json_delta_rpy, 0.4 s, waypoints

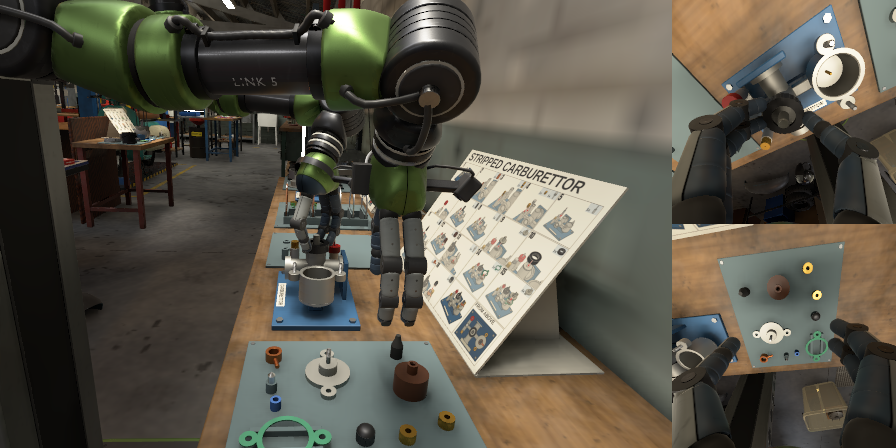R 481 -247 147, 0 0 -100, 0 -100 0, 99, tips 0 -59 145, 12 57 147, -12 57 147. L 410 16 105, 1 1 -100, -58 -81 -1, 37, tips 0 28 145, 12 -26 146, -12 -26 146. Base. Camera 388 -641 331, 8 96 -28, 100 -7 6

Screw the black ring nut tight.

{"right": {"position": {"x": -0.3, "y": -0.4, "z": 0.0}, "thumb": {"thumb_x": 0.0, "thumb_y": -0.3, "thumb_z": 0.0}, "index": {"index_x": 0.0, "index_y": 0.1, "index_z": -0.6}, "middle": {"middle_x": 0.0, "middle_y": 0.1, "middle_z": -0.6}}, "left": {"position": {"x": -1.4, "y": -0.1, "z": 1.3}, "rotation": {"roll": -0.5, "pitch": 0.9, "yaw": -32.6}, "grip": 0.29, "thumb": {"thumb_x": 0.0, "thumb_y": 1.1, "thumb_z": 0.0}, "index": {"index_x": 0.0, "index_y": -1.6, "index_z": 0.0}, "middle": {"middle_x": 0.0, "middle_y": -1.1, "middle_z": 0.0}}, "base": {"forward": 0.1, "left": 0.1, "turn_left": 0.0}}
